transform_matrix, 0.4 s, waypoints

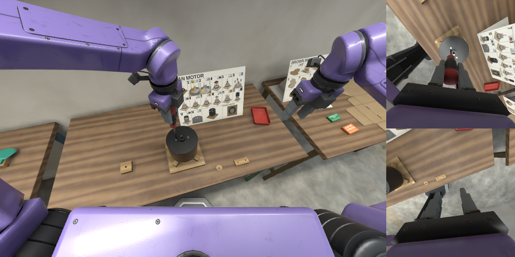R 406 -339 362, -1 0 -100, 7 -100 0, 46. L 403 75 356, 0 1 -100, 89 -45 0, 29. Base. Head 0 57. Camera 120 0 719, 54 0 -84, 0 -100 0
right matrix: 0.998 0.069 -0.008 0.406 0.069 -0.998 -0.002 -0.339 -0.008 0.001 -1.000 0.362; gripper: 0.046
left matrix: 0.455 0.891 0.003 0.403 0.890 -0.455 0.011 0.075 0.011 -0.002 -1.000 0.356; gripper: 0.029
base: 0.000 0.000 0.000
head: 0.002 1.001

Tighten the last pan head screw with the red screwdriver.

left matrix: 0.454 0.891 -0.004 0.404 0.891 -0.454 0.011 0.078 0.008 -0.009 -1.000 0.343; gripper: 0.000
head: 0.002 0.999
